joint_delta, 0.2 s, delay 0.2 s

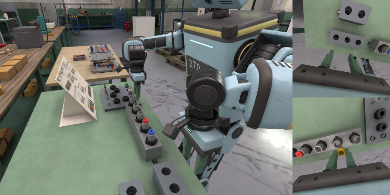R joints 90 29 -81 113 -98 98 -96, 387 -91 1012, 0 -1 -100, -1 -100 1, 25. L joints 131 76 -119 117 -84 87 -142, 378 401 1058, 0 0 -100, -1 -100 0, 46. Torso joints 499. Base. Camera 592 655 1413, -28 -83 -48, -95 32 1

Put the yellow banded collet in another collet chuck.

R508363488390486497527475 L500500500501500500500500 B500500500
